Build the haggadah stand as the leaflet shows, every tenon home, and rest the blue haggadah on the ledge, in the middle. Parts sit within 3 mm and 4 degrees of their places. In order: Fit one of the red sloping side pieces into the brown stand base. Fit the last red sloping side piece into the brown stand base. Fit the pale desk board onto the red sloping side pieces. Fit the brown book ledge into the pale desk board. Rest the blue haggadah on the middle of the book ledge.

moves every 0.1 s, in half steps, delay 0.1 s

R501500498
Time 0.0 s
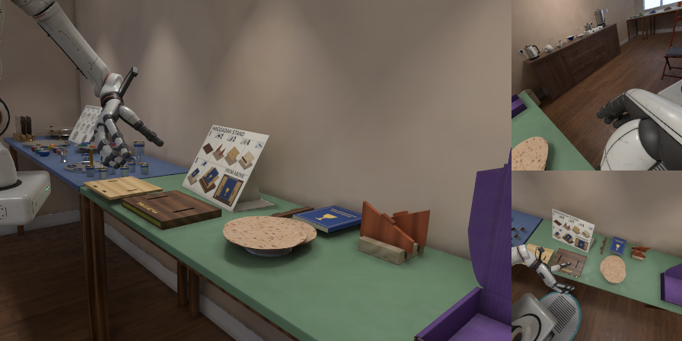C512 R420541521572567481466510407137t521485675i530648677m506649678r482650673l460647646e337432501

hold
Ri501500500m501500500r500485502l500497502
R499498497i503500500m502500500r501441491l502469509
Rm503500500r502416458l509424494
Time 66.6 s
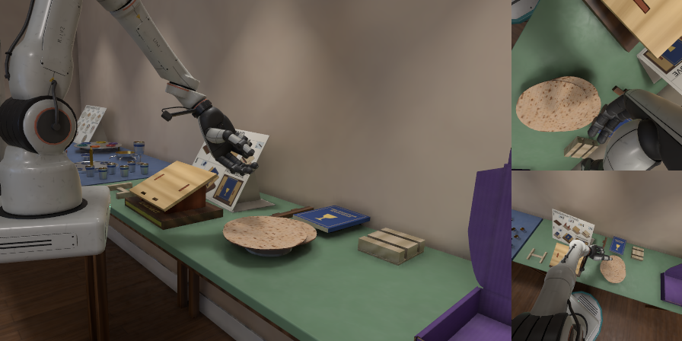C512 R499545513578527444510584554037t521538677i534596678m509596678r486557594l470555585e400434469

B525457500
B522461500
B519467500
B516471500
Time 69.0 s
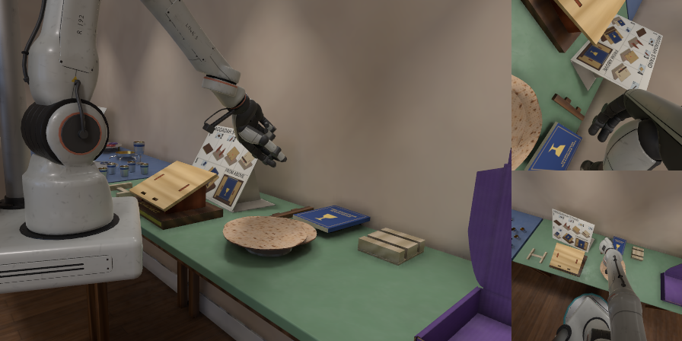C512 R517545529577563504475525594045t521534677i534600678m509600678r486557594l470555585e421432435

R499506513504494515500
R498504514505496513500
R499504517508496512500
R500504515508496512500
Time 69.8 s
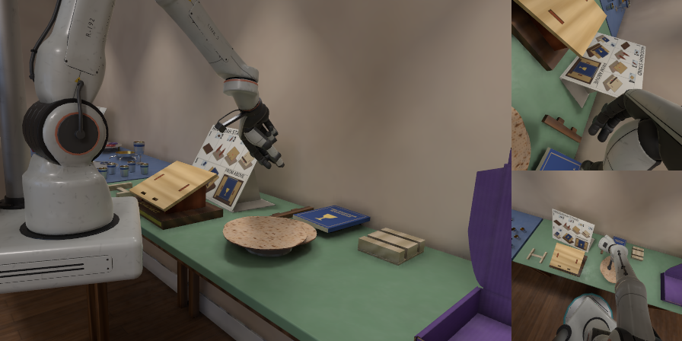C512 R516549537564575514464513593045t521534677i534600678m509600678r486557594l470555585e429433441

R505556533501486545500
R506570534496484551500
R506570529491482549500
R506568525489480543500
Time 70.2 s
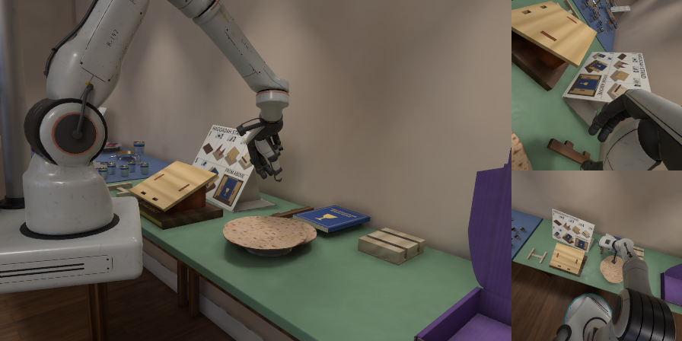C512 R515560544538591519454501589045t521534677i534600678m509600678r486557594l470555585e444441451

R506566525485480537500
R505566527481480531500
R502558525480480524500
R500540515484486515500
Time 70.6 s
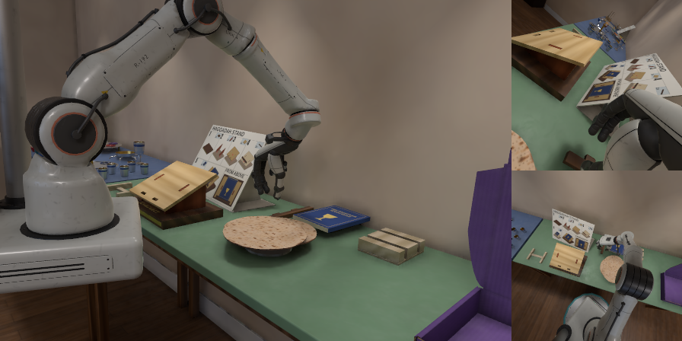C512 R514578551505600508439496579045t521534677i534600678m509600678r486557594l470555585e464459465

R499520506492492507500
hold
R498498499500500500500
hold
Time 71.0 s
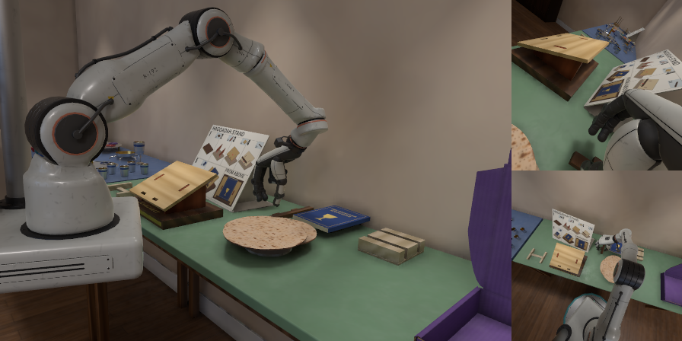C512 R514582552499600502435498576045t521534677i534600678m509600678r486557594l470555585e469469471

hold
R503514499
R507530499501500498500
R508544497
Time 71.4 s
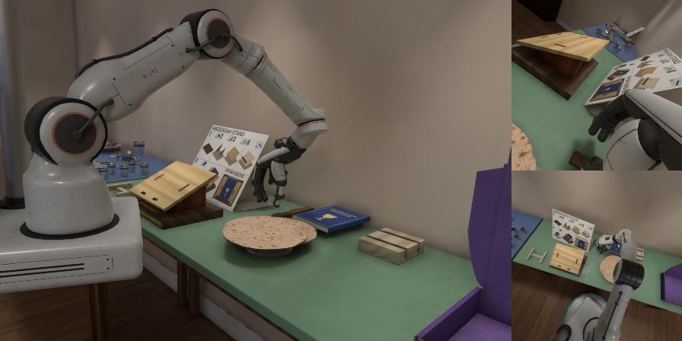C512 R514583552499600502435498576045t521534677i534600678m509600678r486557594l470555585e470470472

R506548496
R503544495
R501534498
R501520498
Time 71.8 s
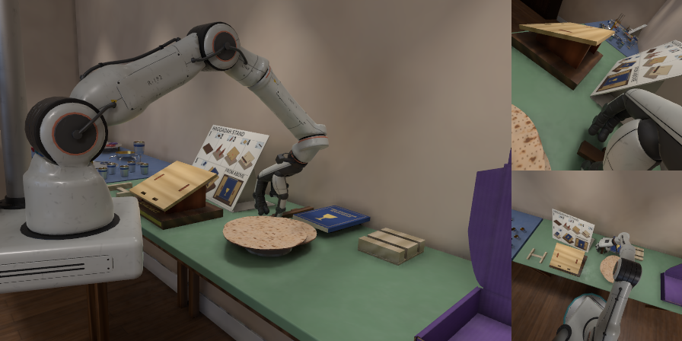C512 R516595552500600502435498576045t521534677i534600678m509600678r486557594l470555585e473476474

R499512497
hold
hold
Rt500504500i500496500m500497500
Rt500510500i500490500m500491500
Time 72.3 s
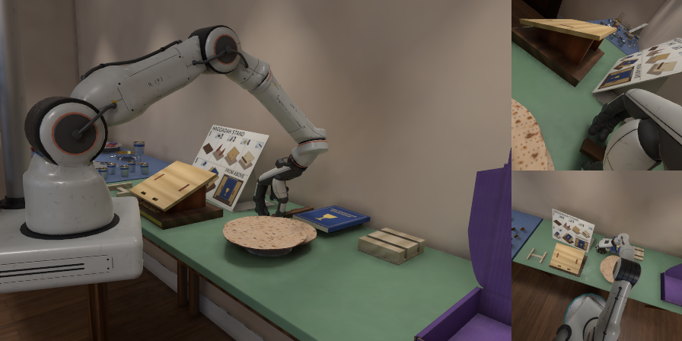C512 R516597552500600502435498576045t521534677i534600678m509600678r486557594l470555585e474478474

Rt500513500i500487500m500488500
Rt500513500i500488500m500488500
Rt501510497i499495498m500496498r500500499l500500499
Rt502522493i498489496m500491496r500500496l501501497
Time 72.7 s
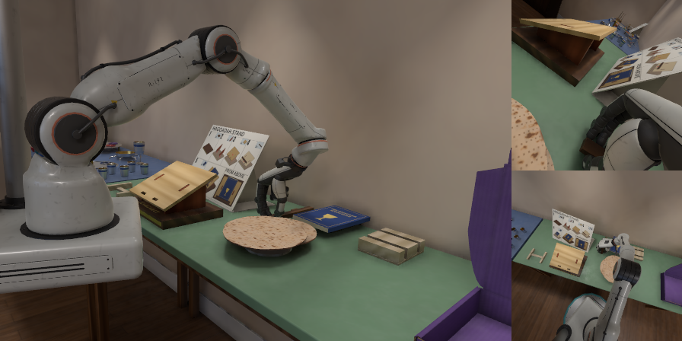C512 R516597552500600502435499576023t521544677i534587679m509588678r486557594l470555585e474478474

Rt504533487i497485494m499486493l501501496
R498490499t504532488i497483494m499484493r500500496l501501496
R499478497t504534487i497482494m499484493r500500496l501501496
R501460494503500497500t504533487r500501496
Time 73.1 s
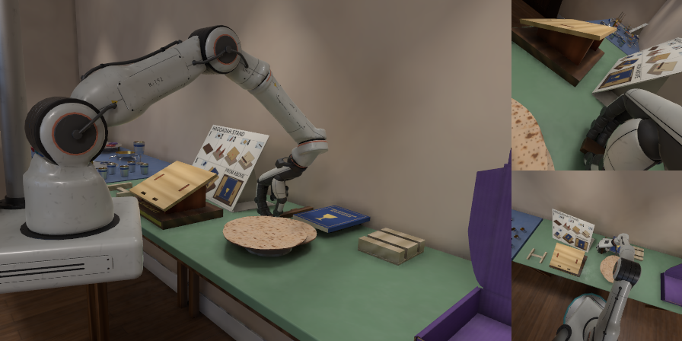C512 R516597552500600502435498576018t521547676i534587678m509587677r486557590l470556581e473477474

R502442486505498494500t504532487r500501496l500501497
R510424469508492488500t503531488i497483494m499485493r500501496l500501497
R518410451512486479500t503529489i497484494m499486494r500501496l500501497
R524402434516482470500
